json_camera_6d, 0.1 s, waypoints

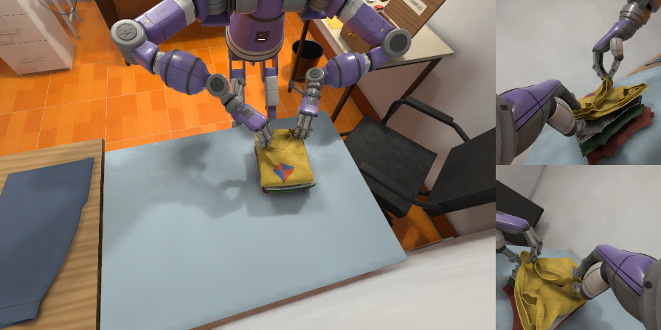R 56 -83 767, 34 66 67, 64 35 -68, 3, tips 16 41 122, 21 58 124, 4 59 124, -13 56 122. L 180 -113 838, -25 91 33, 8 -32 94, 9, tips 16 -36 123, 21 -59 124, 4 -62 124, -13 -59 122. Base. Camera 758, 4 -48 -88
{"right": {"position": [0.056, -0.083, 0.767], "rotation": [0.684, -0.664, 0.302, 0.643, 0.353, -0.680], "gripper": 0.003, "thumb": [0.016, 0.041, 0.122], "index": [0.021, 0.058, 0.124], "middle": [0.004, 0.059, 0.124], "ring": [-0.013, 0.056, 0.122]}, "left": {"position": [0.180, -0.113, 0.838], "rotation": [-0.965, -0.261, -0.003, 0.084, -0.322, 0.943], "gripper": 0.009, "thumb": [0.016, -0.036, 0.123], "index": [0.021, -0.059, 0.124], "middle": [0.004, -0.062, 0.124], "ring": [-0.013, -0.059, 0.122]}, "base": [0.000, 0.000, 0.000]}

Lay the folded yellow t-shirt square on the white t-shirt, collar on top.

{"right": {"position": [0.056, -0.084, 0.768], "rotation": [0.684, -0.664, 0.302, 0.643, 0.353, -0.680], "gripper": 0.000, "thumb": [0.016, 0.044, 0.121], "index": [0.021, 0.055, 0.123], "middle": [0.004, 0.058, 0.124], "ring": [-0.013, 0.056, 0.122]}, "left": {"position": [0.180, -0.139, 0.840], "rotation": [-0.966, -0.258, 0.001, 0.088, -0.328, 0.941], "gripper": 0.025, "thumb": [0.015, -0.028, 0.124], "index": [0.021, -0.066, 0.125], "middle": [0.004, -0.066, 0.125], "ring": [-0.013, -0.066, 0.122]}, "base": [0.000, 0.000, 0.000]}
